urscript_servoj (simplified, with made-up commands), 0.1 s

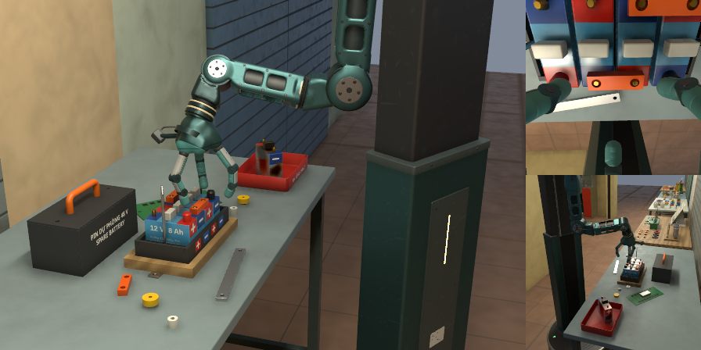R joints -44 -5 107 29 -80 136, 250 239 916, -10 -7 -99, 0 -100 7, 88, tips 0 -54 152, 48 28 152, -41 24 152. Torso joints 841. Base. Camera -842 1039 1450, 71 -62 -35, -66 -75 0
servoj([-0.7660, -0.0916, 1.8648, 0.5035, -1.3882, 2.3798])
rq_move(103)
set_thumb([0.000, -0.054, 0.152])
set_index([0.048, 0.028, 0.152])
set_middle([-0.041, 0.024, 0.152])
set_torso([0.841])
set_base([0.000, 0.000, 0.0000])

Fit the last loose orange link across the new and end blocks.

servoj([-0.8446, -0.0790, 1.9069, 0.4815, -1.4068, 2.4443])
rq_move(115)
set_thumb([0.000, -0.049, 0.152])
set_index([0.043, 0.025, 0.152])
set_base([0.000, 0.000, -0.0001])
